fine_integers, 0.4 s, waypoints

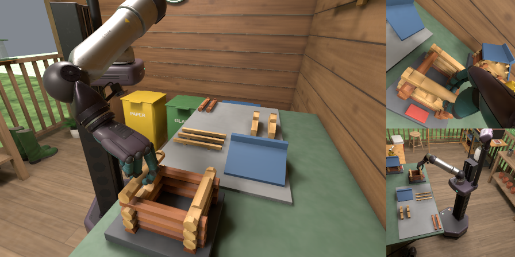R 223 -605 140, 4 -2 -100, 92 -39 4, 21, tips 14 29 124, 23 64 126, 6 65 125, -10 43 56, -22 42 51. Base. Camera 305 -966 438, 9 89 -45, 100 -9 2
22272,-60476,14039,25938,17104,386,2059,1414,2875,12402,2328,6406,12556,617,6461,12494,-1004,4310,5574,-2190,4196,5089,0,0,0

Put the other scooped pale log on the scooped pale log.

22330,-60318,13542,26254,16975,774,601,1591,4940,11719,2258,5372,12188,606,5588,12149,-1017,4338,5561,-2115,4111,5172,-3,16,1
